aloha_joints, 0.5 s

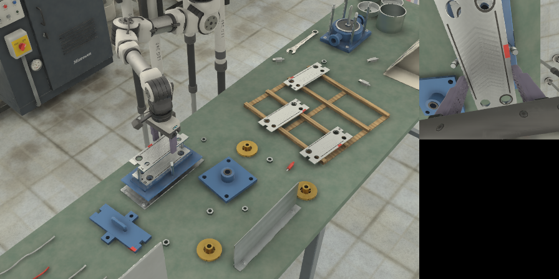R joints 84 104 -90 81 -76 93 70, 664 -399 133, -1 -1 -100, -96 -29 1, 69. Torso joints 612. Base. Camera 1719 -847 1280, -61 36 -71, 52 85 -2
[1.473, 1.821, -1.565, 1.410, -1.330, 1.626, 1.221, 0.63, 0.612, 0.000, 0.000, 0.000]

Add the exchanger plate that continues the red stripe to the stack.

[1.463, 1.805, -1.580, 1.408, -1.345, 1.608, 1.232, 0.54, 0.612, 0.000, 0.000, 0.000]
